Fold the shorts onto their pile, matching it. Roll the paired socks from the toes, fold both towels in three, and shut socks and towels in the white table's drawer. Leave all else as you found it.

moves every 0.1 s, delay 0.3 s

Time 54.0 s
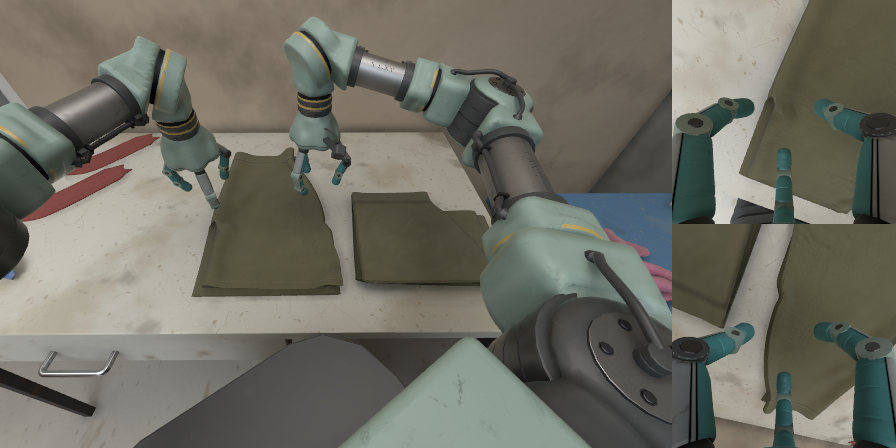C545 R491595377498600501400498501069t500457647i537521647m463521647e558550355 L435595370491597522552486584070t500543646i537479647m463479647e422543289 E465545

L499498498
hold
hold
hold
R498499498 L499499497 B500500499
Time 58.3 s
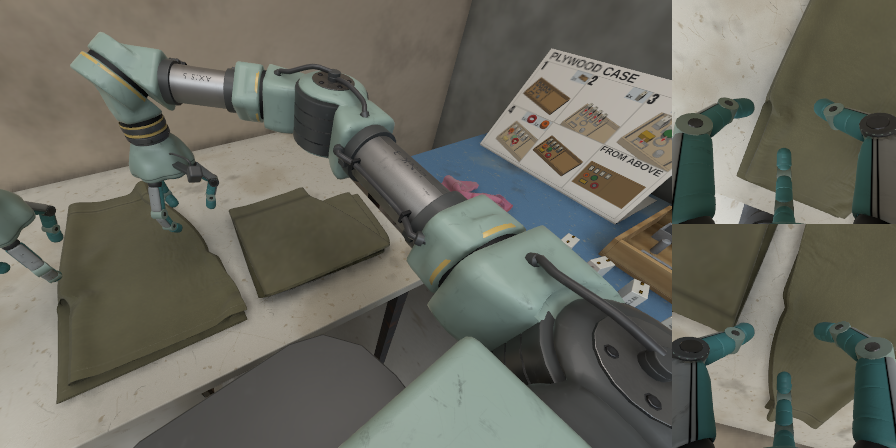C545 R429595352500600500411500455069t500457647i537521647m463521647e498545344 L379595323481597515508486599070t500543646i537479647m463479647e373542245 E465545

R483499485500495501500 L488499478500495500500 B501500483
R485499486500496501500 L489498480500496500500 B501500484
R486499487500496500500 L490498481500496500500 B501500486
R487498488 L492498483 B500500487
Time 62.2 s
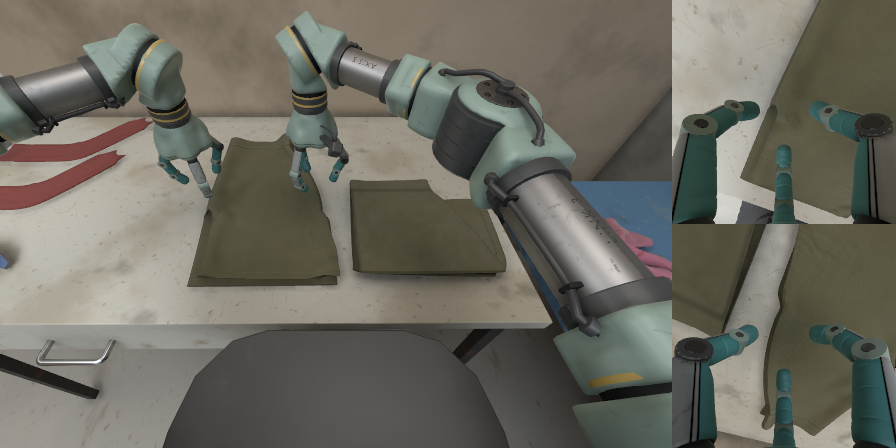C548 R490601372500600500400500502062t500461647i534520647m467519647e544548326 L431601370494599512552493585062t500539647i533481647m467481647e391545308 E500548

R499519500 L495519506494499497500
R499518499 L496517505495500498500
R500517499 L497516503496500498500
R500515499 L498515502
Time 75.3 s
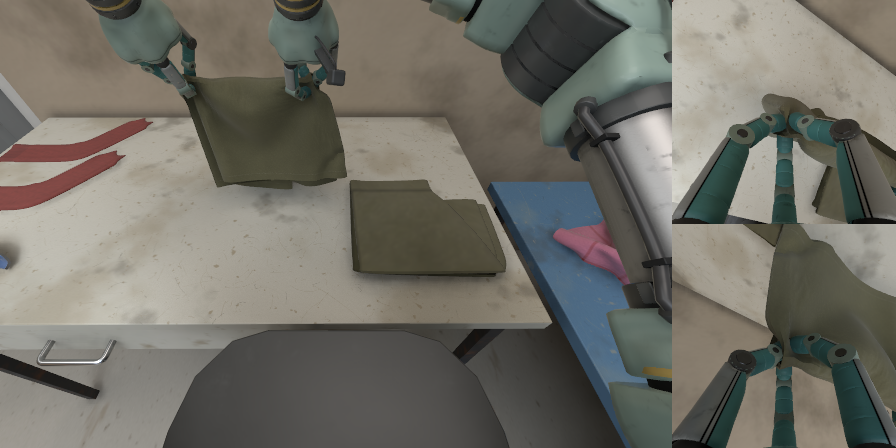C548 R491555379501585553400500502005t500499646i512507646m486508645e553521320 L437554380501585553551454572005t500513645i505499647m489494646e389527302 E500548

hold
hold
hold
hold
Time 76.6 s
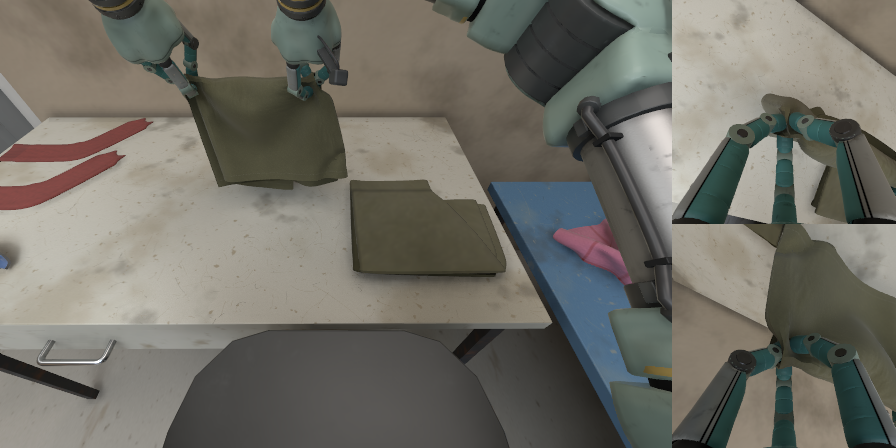C548 R494554379501585553400501502005t500499646i512507646m486508645e557521320 L439554380501585553551454573005t500513645i505499647m489494646e392527303 E500548

R538497502 L538497503e526500518
R540497503501500500500 L540497503502500500500
R542497503502500500500 L542497503
R544497503 L544497503502500500500
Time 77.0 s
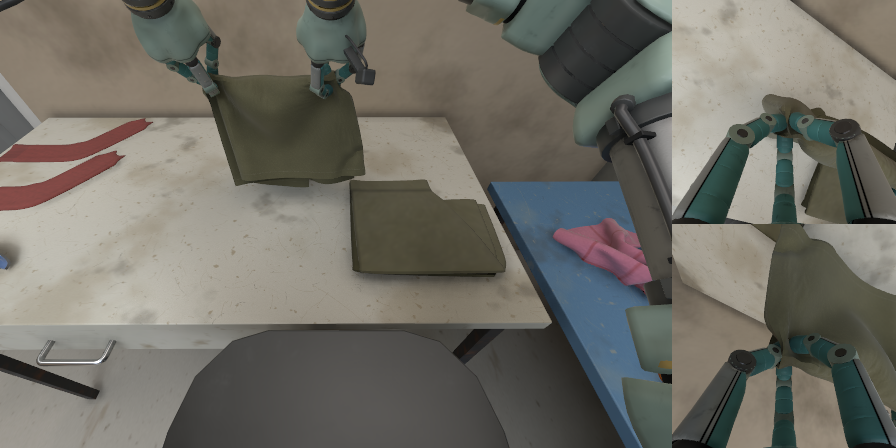C548 R503554380501584555400500502005t500499646i512508646m486508645e567522320 L449554381501584554551453572005t500513645i505499647m489494646e398526308 E500548

R545497503502500500500 L545496503502500500500
R546497503 L546496503502500500500
R547497503502500500500 L546497503502500500500
R547497503 L547497503502500500500
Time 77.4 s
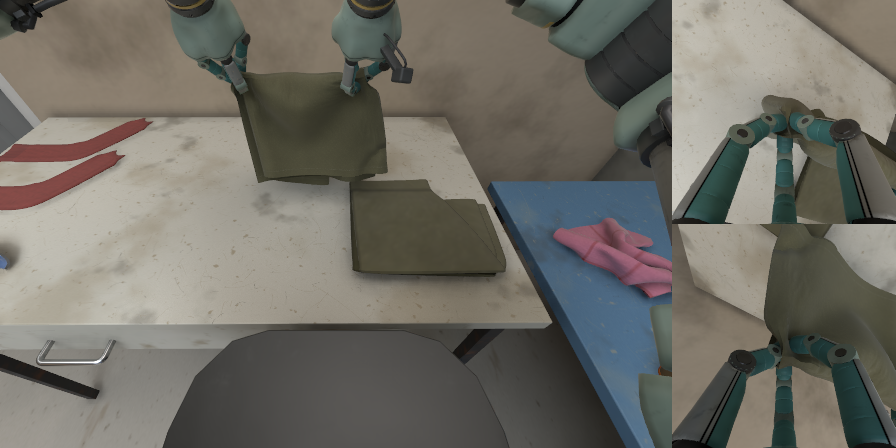C548 R516553382501583556400500502005t500499646i512508646m486508645e578523318 L462553383501583556551452571005t500513645i505499647m489494646e407524312 E500548

R547497504502500500500 L546497504502500500500
R546497504 L547497504
R546498504502500499500 L546497504502500500500
R545497503 L545497503502500500500
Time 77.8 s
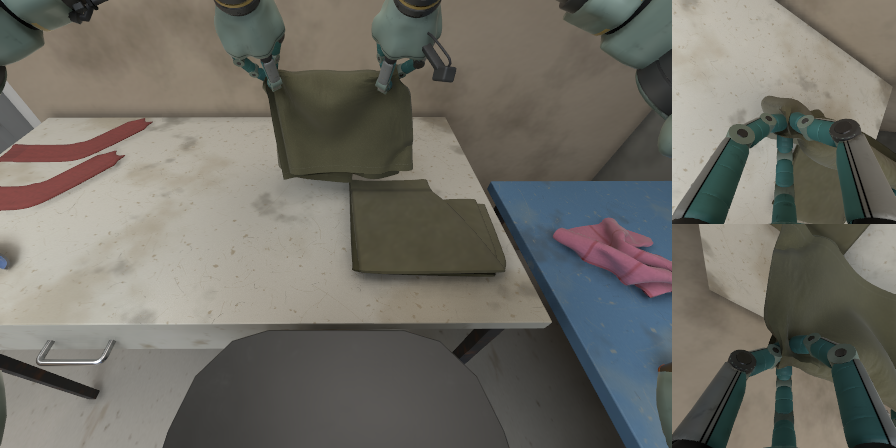C548 R530553383500582557400500501005t500499646i512508646m486508645e589525315 L476553384501582557551451571005t500513645i505499647m489494646e418522317 E500548

R544497503502500500500 L544497503503500500500
R543497503502500500500 L543497503
R541497503 L541497503
R540497503 L539497502502500500500
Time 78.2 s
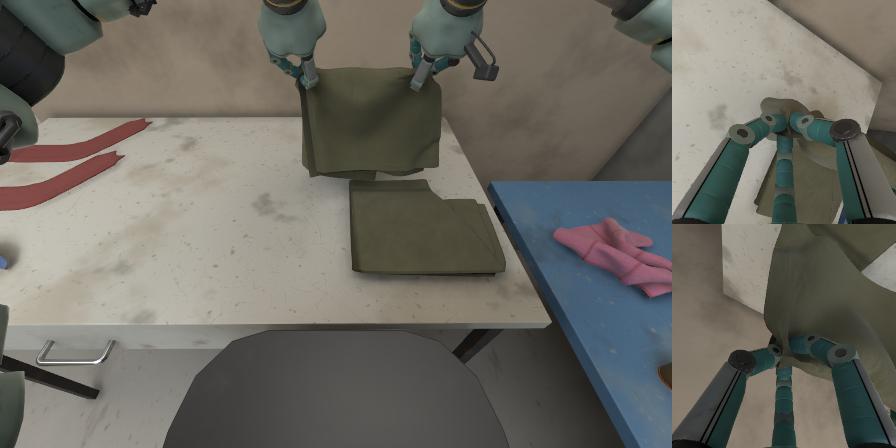C548 R544553385501581559400500501005t500499646i512508646m486508645e599527310 L490553386500581558551450570005t500513645i505499647m489494646e430521320 E500548

R537497503502500500500 L537497502
R535497502 L535497502502500500500
R532497502 L532497502
R529497502 L529497502502500500500
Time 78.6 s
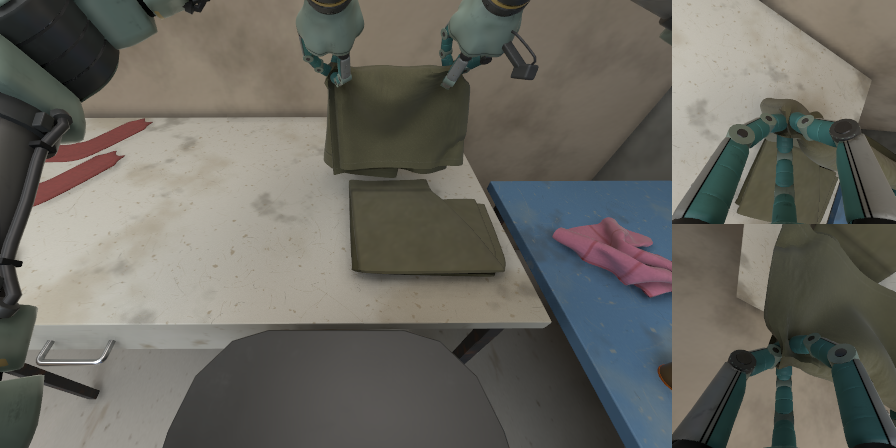C548 R555552386501580560400500501005t500499646i512508646m486508645e605529307 L501552387500580559551449569005t500513645i505499647m489494646e440520321 E500548

R526497501501500499500 L526498502
R523498501 L523498501e527507500
R520498501 L519498501
R516498501501500500500 L516498500501500499500
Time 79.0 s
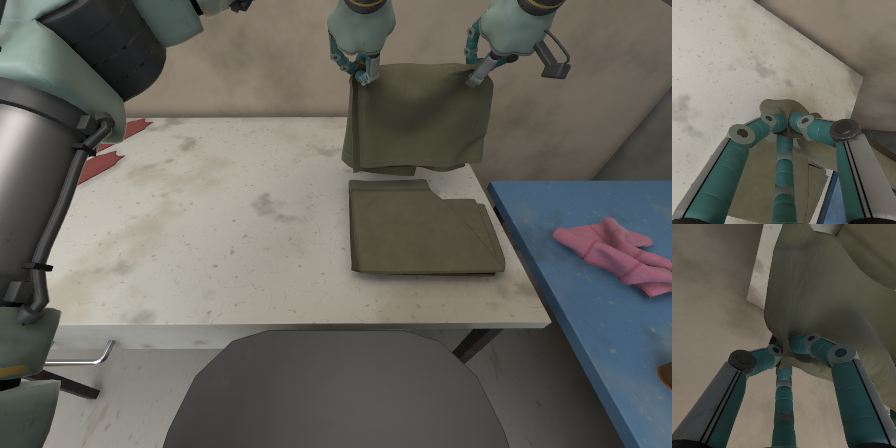C548 R567552387500580561400500501005t500499646i512508645m486508645e611531303 L513552388500580561551448568005t500513645i505499647m489494646e452520320 E500548

R512497500 L511498500
R507497499 L507498499
R503498499 L503498499
L501499498501500500500
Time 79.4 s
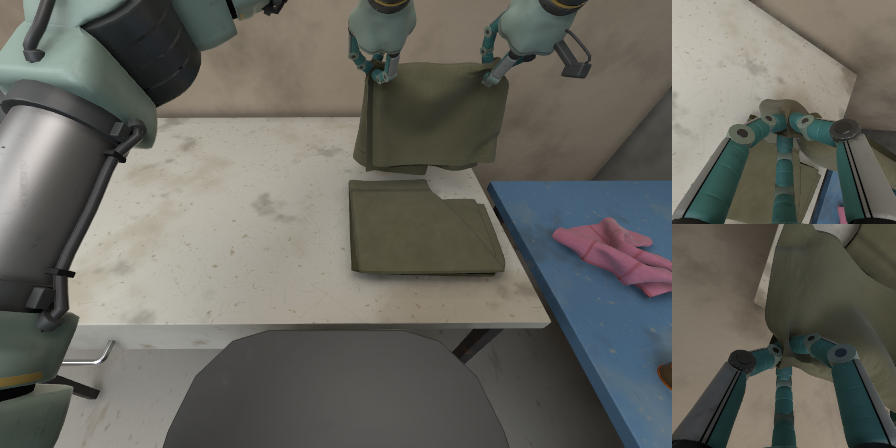C548 R573552388501579561400500501005t500499646i512508645m486508645e614532301 L519552389500579561551447568005t500513645i505499647m489494646e459521320 E500548

hold
R499500498 L499500498
R499500498 L499501499
R499502498 L498502498
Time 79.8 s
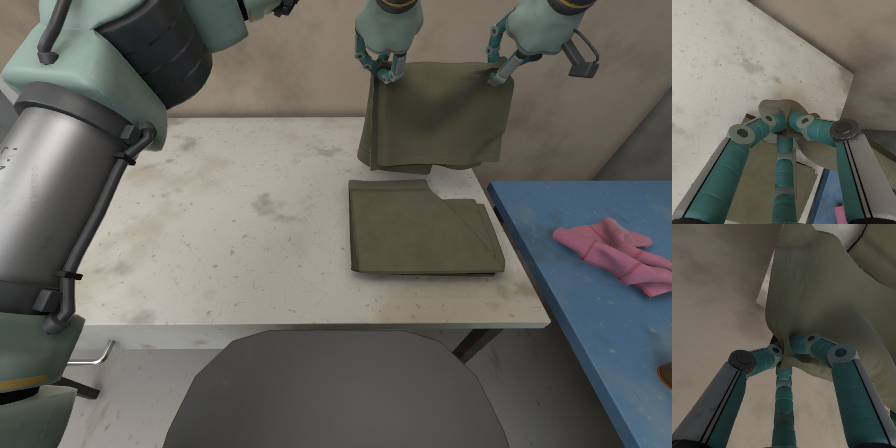C548 R575552388501579561400500501005t500499646i512508645m486508645e614532300 L521552389501579561551447568005t500513645i505499647m489494646e460521320 E500548

R499503498 L498504498
R499506497 L498506496
R499509495 L499509495
R499512493 L499512493
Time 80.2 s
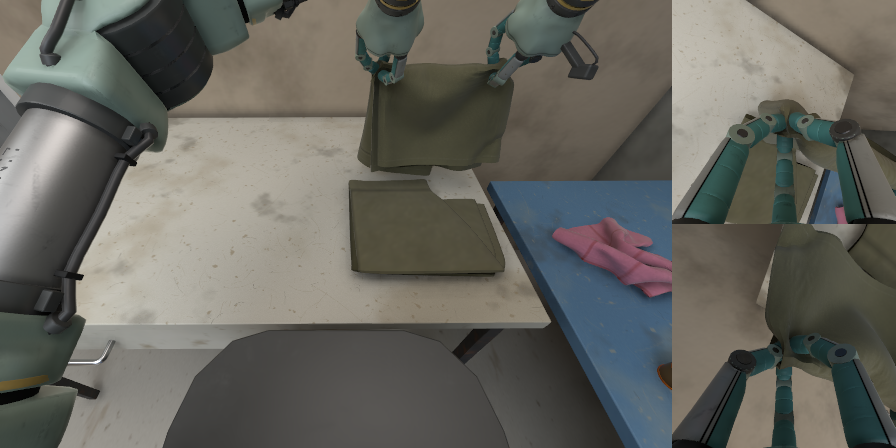C548 R575553388501579561400500501005t500499646i512508645m486508645e615533300 L521553389500579562551447568005t500513645i505499647m489494646e459522320 E500548

R499514491 L499514491
R499515490 L498515490
R499515488 L498516488
R499516487 L498516487
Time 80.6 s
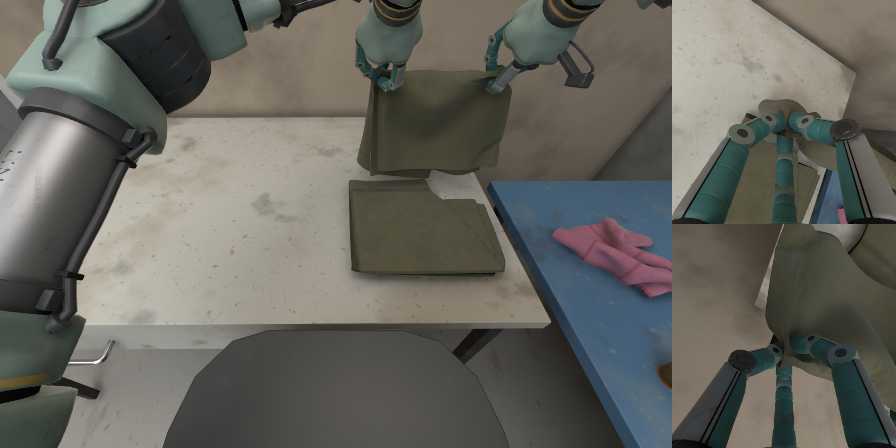C548 R575556387501579561400500501005t500499646i512508645m486508645e617535299 L521556388500579562551447568005t500513645i505499647m489494646e458523321 E500548

R499516485 L499517485
R499517483 L499517483
R499517481 L499518481
R499517479 L499518479
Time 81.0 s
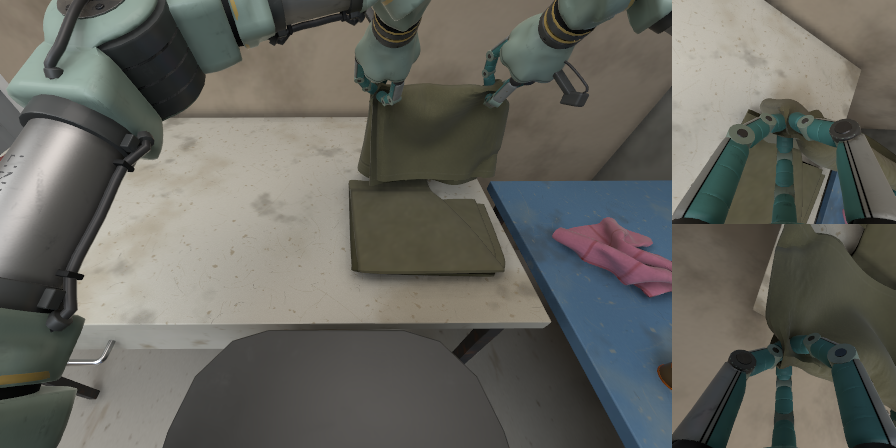C548 R575561384501579561400500501005t500499646i512508645m486508645e619538298 L521561385500579562551446567005t500513645i505499647m489494646e456525322 E500548

R499518478 L499519478e494503501
R499518477 L498519477
R499519477 L498518477
R499519477 L498519477
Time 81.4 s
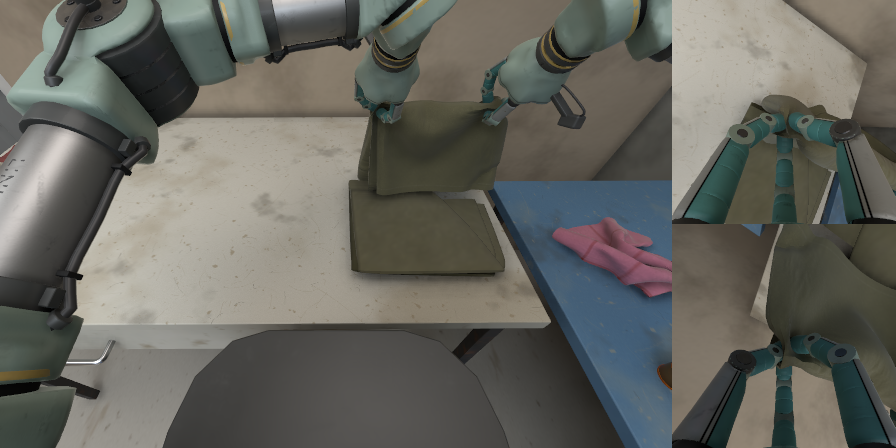C548 R575568378501579562400500501005t500499646i512508645m486508645e623542294 L521567379500578562551446567005t500513645i505499647m489494646e453528323 E500548

R498519477 L499519477
R498519476 L499520476499500500500
R498520475 L499520475
R499520475499500500500 L499521474499500500500
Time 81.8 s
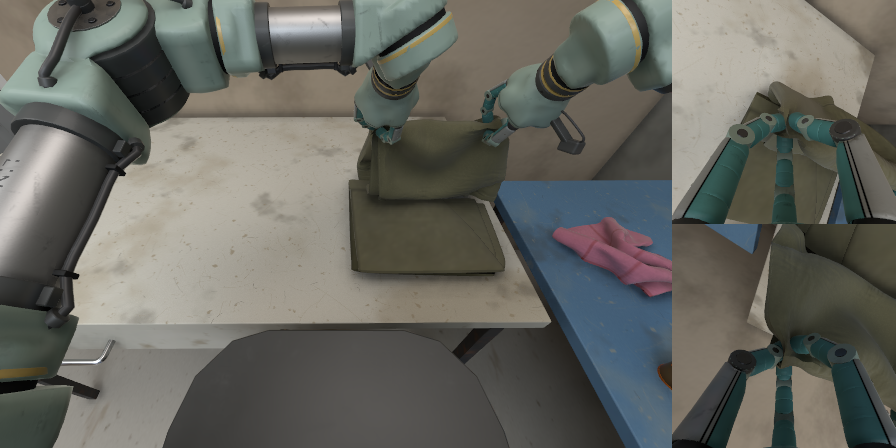C548 R575573373501579562400500501005t500499646i512508645m486508645e626545292 L521573374500578562551446567005t500513645i505499647m489494646e451528324 E500548

R499521474 L499521474e500506502
R499521474498500500500 L499521474499500500500e501503501
R499520474 L498520475498500500500e502500500
R499520474498500500500 L498520474e502504501
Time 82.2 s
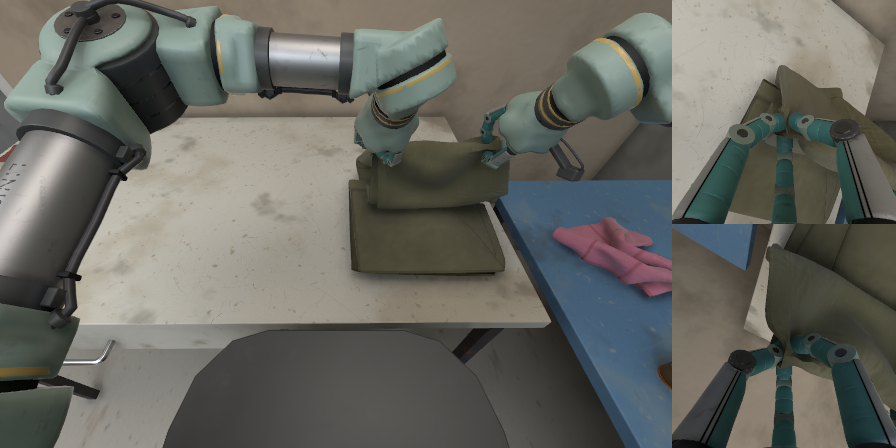C548 R575580365501579561400500501005t500499646i512508645m486508645e630549287 L521580365500579561551447568005t500513645i505499647m489494646e450530325 E500548

R499519475498500500500 L499519475498500500500
R499519475 L499520475498500500500
R499519476498500500500 L499519476498500500500
R499519476498500500500 L499519476498500500500
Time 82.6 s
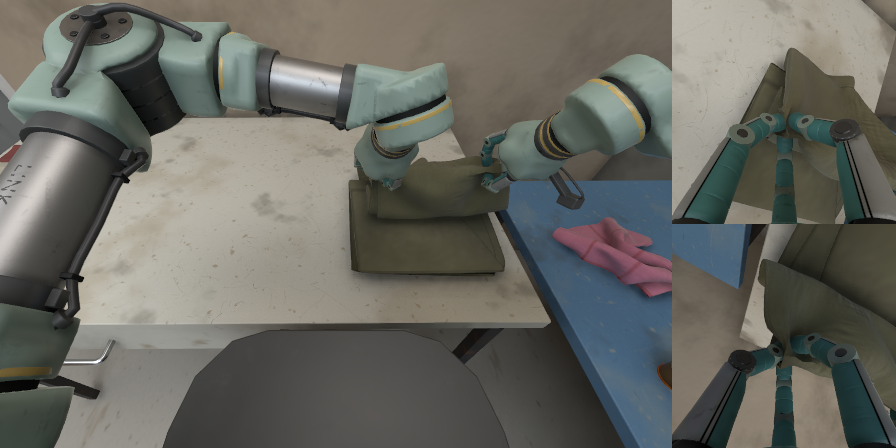C548 R575587357501580560400500501005t500499646i512508645m486508645e632552283 L520587358501580560551448568005t500513645i505499647m489494646e450531325 E500548

R499520476497500500500 L499519476497500500500
R499519476497500500500 L499520475497500500500
R499519476496500500500 L499520476496500500500
R499519476496500500500 L498519477496500500500
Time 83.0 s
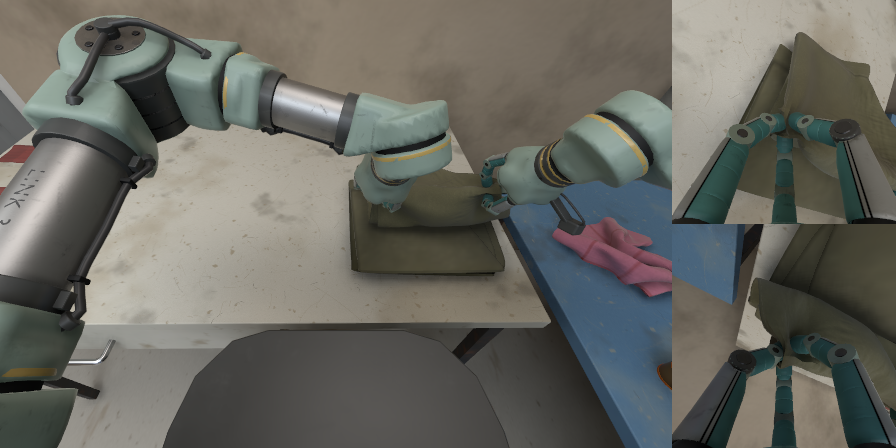C548 R575594350501581558400500501005t500499646i512508645m486508645e634554280 L520593351501581559551449569005t500513645i505499647m489494646e452534325 E500548

R498518477496500500500 L498518477496500500500
R498517478496500500500 L498517478496500500500
R499515480 L499515480497500500500e506507501
R499514481497500500500 L499513482497500500500e505501500
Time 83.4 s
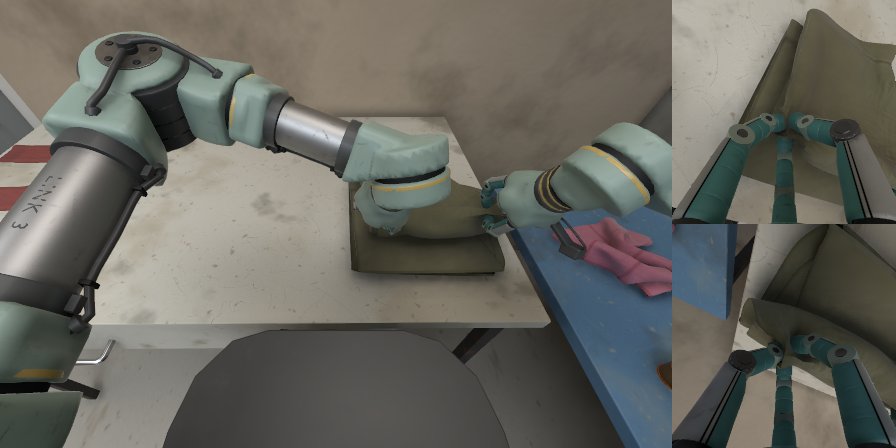C548 R574600343500583555400500501005t500499646i512508645m486508645e636557277 L520600344501583555551452571005t500513645i505499647m489494646e453537326 E500548

R499512483497500500500 L499512483497500500500e505501500
R499511484497500500500 L499511484497500500500e505503500
R499510485497500500500 L499510485497500500500
R499509486497500500500 L499509486497500500500
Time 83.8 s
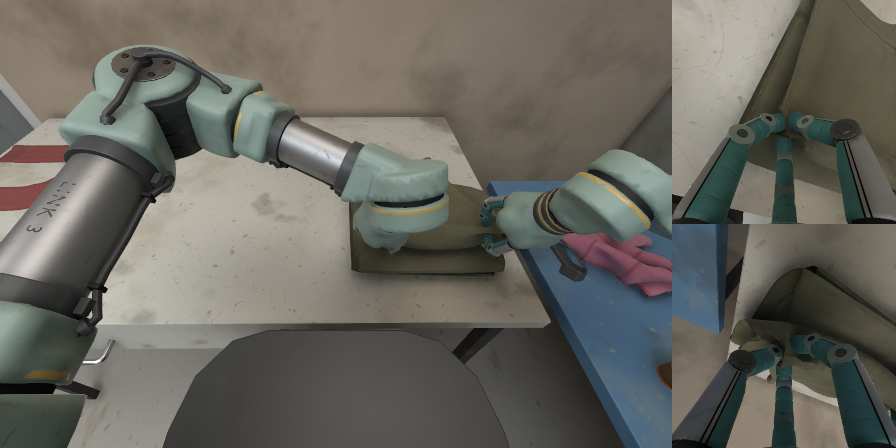C548 R574605337500585553400500501005t500499646i512508646m486508645e637558275 L520605338501585553551454573005t500513645i505499647m489494646e454539326 E500548

R499506488 L499507488
R499504491498500499500 L499505490498500500500
R499502494 L499503493
hold
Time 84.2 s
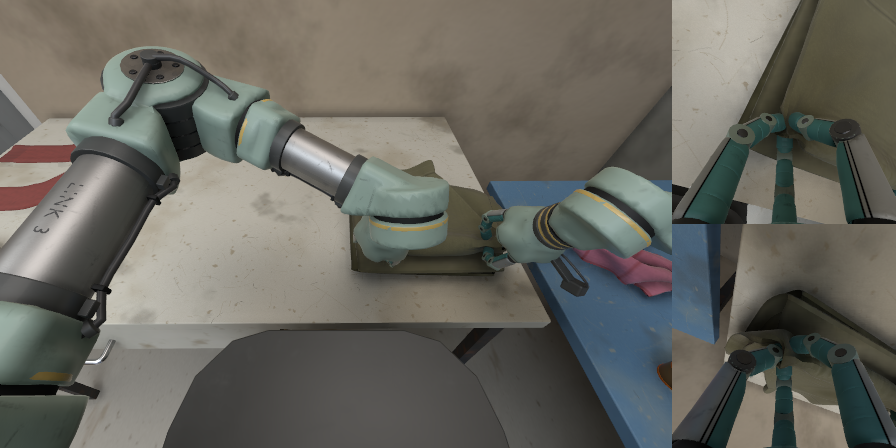C548 R574609333500587550400499501005t500499646i512508646m486508645e637559274 L520608334501587550551457574005t500513645i505499647m489494646e456539326 E500548

hold
R499499498
hold
hold
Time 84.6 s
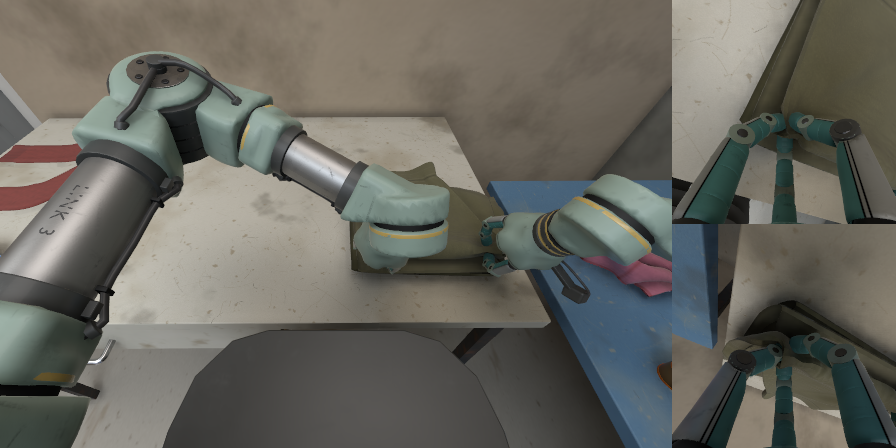C548 R574610331501587548400500501005t500499646i512508646m486508645e638560274 L520610332500587549551458575005t500513645i505499647m489494646e456540327 E500548

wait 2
R498499498 L498500498
R497499498499500500500e499496503 L497500497499500500500
R495499497498500500500 L495500496498500500500
R494498496497500500500 L493500496
R493498495497500500500 L492500495497500500500
R492499495497500500500 L491500495497500500500
R492499495497500500500 L492500495497500500500
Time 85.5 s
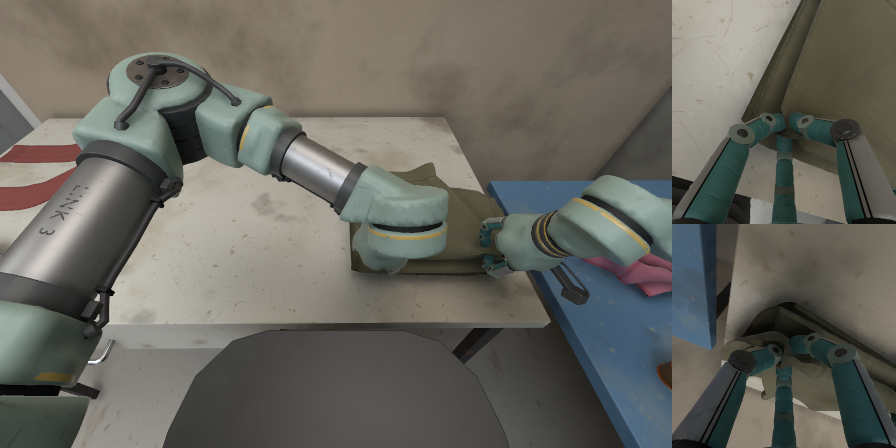C548 R574610330501588547400500501005t500499646i512507646m486508645e637559275 L519610331500588548551459575005t500513645i505499647m489494646e455541327 E500548

R492499496497500500500 L492500495497500500500
R494499496497500500500 L493500496
R495499497 L494500496
hold
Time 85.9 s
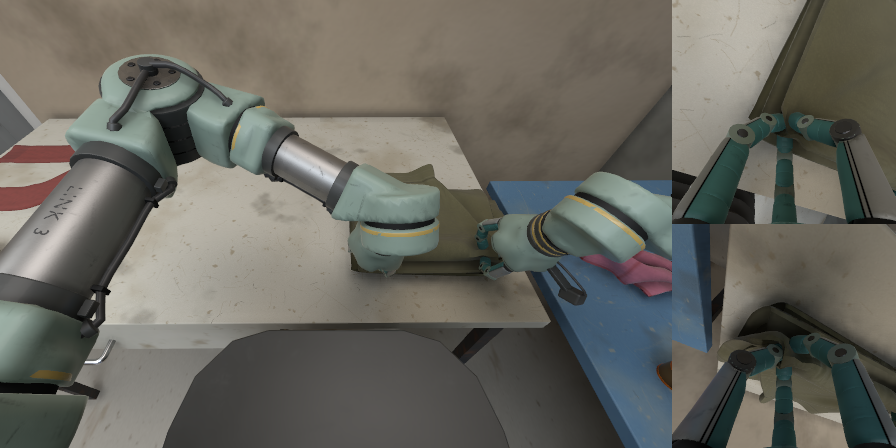C548 R572611329501590545400500501005t500499646i512507646m486508645e636558277 L517610330501589546551461576005t500513645i505499647m489495646e453541327 E500548

R497498498 L497500498499499500500
hold
hold
hold
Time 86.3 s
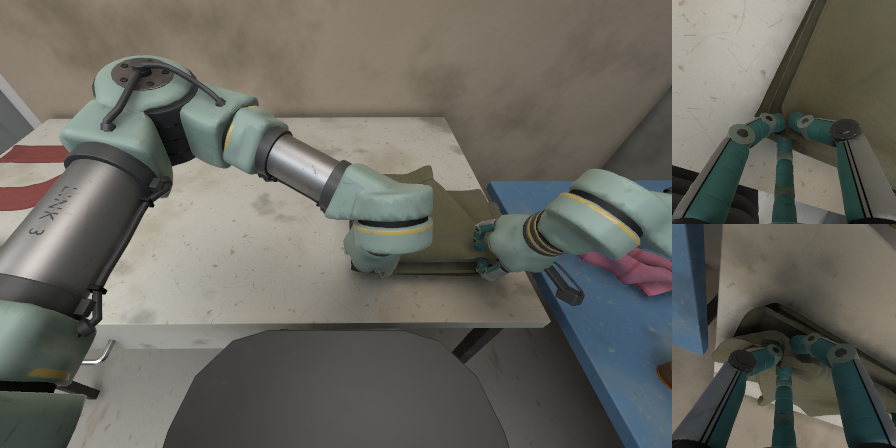C548 R570611328501590543400500501005t500499646i512507646m486508645e635558278 L516610329501590544551462577005t500513645i505499647m489495646e452541327 E500548

hold
hold
R498499499
R496499500
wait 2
